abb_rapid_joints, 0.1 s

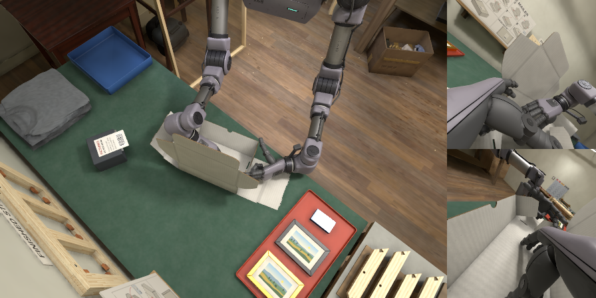R joints 29 -11 75 28 -97 -77, 544 -77 15, 2 2 -100, 6 100 2, 96, tips 15 -9 123, 26 106 124, 5 106 125, -16 106 122, -39 101 104. L joints 13 8 79 95 -65 -6, 528 75 80, -17 -98 -12, -98 18 -12, 96, tips 52 32 108, 29 -130 110, 5 -118 125, -11 -33 67, -26 -31 62. Torso joints 478. Base. Camera 965 110 1047, -41 -13 -90, -35 94 3
T_ROB_R: MoveAbsJ [29.0,-10.9,74.8,28.3,-96.6,-77.1], vmax, fine, tool0;
T_ROB_R: g_MoveTo 96.0;
T_ROB_R: Set_thumb [14.8,-9.0,122.8];
T_ROB_R: Set_index [26.0,106.0,124.2];
T_ROB_R: Set_middle [5.0,106.4,124.7];
T_ROB_R: Set_ring [-16.1,105.8,121.8];
T_ROB_R: Set_little [-39.5,100.9,103.8];
T_ROB_L: MoveAbsJ [13.2,8.0,79.1,95.0,-64.7,-6.1], vmax, fine, tool0;
T_ROB_L: g_MoveTo 96.0;
T_ROB_L: Set_thumb [52.4,32.3,107.5];
T_ROB_L: Set_index [28.6,-129.7,110.4];
T_ROB_L: Set_middle [5.0,-118.0,125.2];
T_ROB_L: Set_ring [-10.6,-32.6,67.3];
T_ROB_L: Set_little [-25.7,-31.4,62.1];
Set_torso [477.8];
Set_base [0.0,0.0,0.0];

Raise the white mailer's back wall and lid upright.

T_ROB_R: MoveAbsJ [28.6,-11.5,72.9,25.5,-95.3,-77.1], vmax, fine, tool0;
T_ROB_R: g_MoveTo 85.5;
T_ROB_R: Set_thumb [14.3,-7.2,123.5];
T_ROB_R: Set_index [25.8,106.6,123.7];
T_ROB_R: Set_middle [5.0,100.7,128.4];
T_ROB_R: Set_ring [-16.1,106.0,121.8];
T_ROB_R: Set_little [-39.6,101.9,103.7];
T_ROB_L: MoveAbsJ [8.0,5.8,85.6,91.2,-56.9,-2.8], vmax, fine, tool0;
T_ROB_L: Set_thumb [52.3,32.2,107.6];
T_ROB_L: Set_index [28.2,-129.2,110.7];
T_ROB_L: Set_middle [5.0,-127.6,120.6];
T_ROB_L: Set_ring [-11.0,-33.1,66.7];
T_ROB_L: Set_little [-25.4,-31.4,62.1];
Set_torso [476.6];
Set_base [0.1,-0.1,0.0];
